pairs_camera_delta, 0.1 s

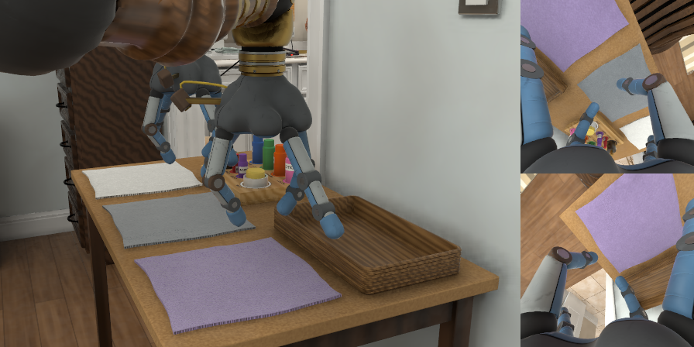R 2 46 783, 0 96 27, 82 -15 55, 54, tips 0 -37 179, 146 0 157, 0 37 179, -144 0 160. L -130 -40 1049, 0 96 27, -82 15 -55, 55, tips 0 37 179, 145 0 158, 0 -37 179, -146 0 157. Base. Camera 408, 0 -96 -27

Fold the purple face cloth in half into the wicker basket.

R: position x=-1 y=+9 z=+1 grip=+1 index index_x=+0 index_y=+0 index_z=+0 middle middle_x=+0 middle_y=+0 middle_z=+0 ring ring_x=-3 ring_y=+0 ring_z=-3 | L: position x=+5 y=+9 z=-9 rotation rx=-0.1 ry=+0.1 rz=-0.2 grip=+1 thumb thumb_x=+0 thumb_y=+0 thumb_z=+0 index index_x=+1 index_y=+0 index_z=-1 middle middle_x=+0 middle_y=-1 middle_z=+0 ring ring_x=-1 ring_y=+0 ring_z=+0 | base forward=+0 left=+0 turn_left=+0.0
